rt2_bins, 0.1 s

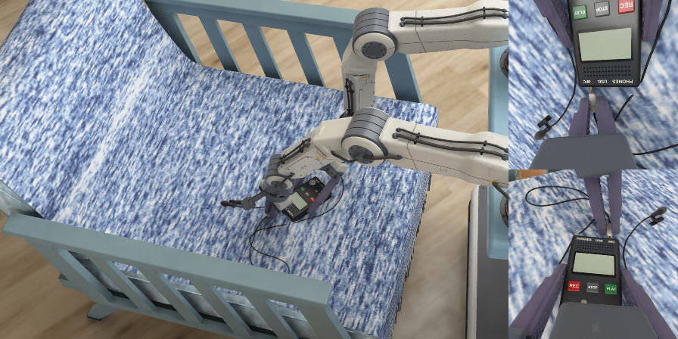R 772 -40 415, 53 55 -65, 72 -69 0, 66. L 844 7 416, 21 -15 -97, -69 68 -26, 8. Camera 521 1092 2163, 18 -56 -81, -98 -16 -10

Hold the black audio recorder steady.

0 128 128 128 128 128 128 66 128 128 128 128 128 127 239
